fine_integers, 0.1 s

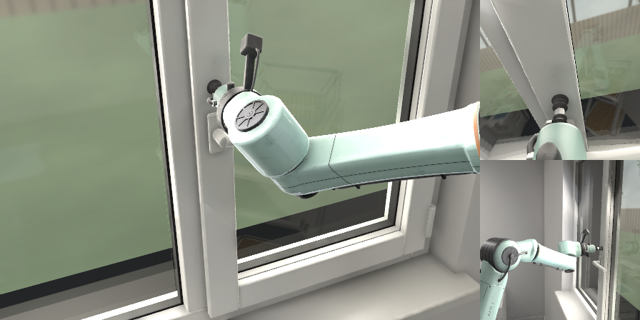R 938 -224 1494, 71 -71 0, -71 -71 0, 40. Camera 598 488 1784, 34 -81 -47, -93 -37 -3
93757,-22412,149366,17560,-7233,17605,4000

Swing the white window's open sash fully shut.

93832,-22566,149382,17564,-7260,17577,4000
